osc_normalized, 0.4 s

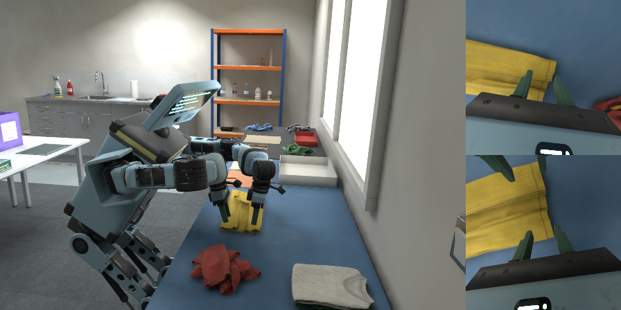R 432 -89 54, 26 -1 -97, 0 -100 1, 42. L 544 -84 53, -13 0 -99, 1 -100 0, 43. Base. Camera 643 -1330 662, -15 95 -27, 99 16 2

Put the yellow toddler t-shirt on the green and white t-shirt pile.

[-0.005, 0.001, -0.006, 0.002, -0.010, -0.007, 0.24, 0.001, -0.003, -0.005, -0.005, 0.004, -0.009, 0.22, 0.000, 0.000, 0.000]
